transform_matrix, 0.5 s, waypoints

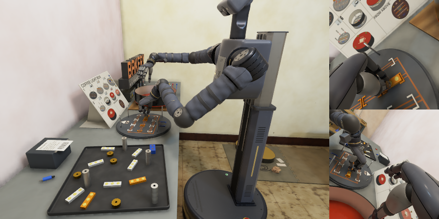R 525 -346 208, 15 41 -90, 30 85 44, 96, tips 15 -12 123, 21 106 124, 4 106 125, -13 107 122, -28 104 102. L 512 -107 43, 2 -1 -100, -99 16 -2, 0, tips 15 -40 125, 17 -53 126, 7 -44 74, -10 -40 66, -21 -39 60. Base. Camera 399 966 504, 0 -93 -37, -100 0 0
right matrix: -0.941 0.304 0.150 0.525 0.339 0.846 0.411 -0.346 -0.002 0.438 -0.899 0.208; gripper: 0.096; thumb: 0.015 -0.012 0.123; index: 0.021 0.106 0.124; middle: 0.004 0.106 0.125; ring: -0.013 0.107 0.122; little: -0.028 0.104 0.102
left matrix: -0.158 -0.987 0.017 0.512 -0.987 0.158 -0.006 -0.107 0.003 -0.018 -1.000 0.043; gripper: 0.000; thumb: 0.015 -0.040 0.125; index: 0.017 -0.053 0.126; middle: 0.007 -0.044 0.074; ring: -0.010 -0.040 0.066; little: -0.021 -0.039 0.060
base: 0.000 0.000 0.000

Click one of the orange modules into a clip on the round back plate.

right matrix: -0.941 0.304 0.151 0.525 0.339 0.847 0.411 -0.346 -0.003 0.437 -0.899 0.208
left matrix: -0.127 -0.992 0.017 0.510 -0.992 0.127 -0.006 -0.112 0.003 -0.018 -1.000 0.026; thumb: 0.015 -0.046 0.122; index: 0.017 -0.045 0.123; middle: 0.007 -0.044 0.069; ring: -0.010 -0.040 0.061; little: -0.021 -0.040 0.055
